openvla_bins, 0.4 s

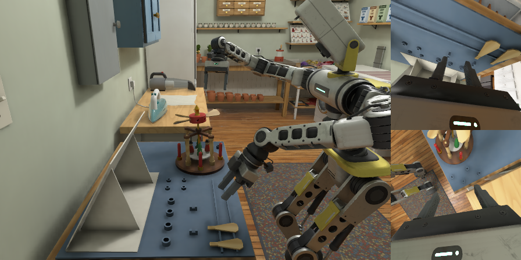R 96 -206 1290, -8 100 2, -97 -8 23, 83. L 89 188 831, -56 77 31, 11 44 -89, 41. Base. Camera 562, 0 -94 -35

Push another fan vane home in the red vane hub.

128 128 128 128 128 128 192 129 170 90 113 144 136 94 128 128 128
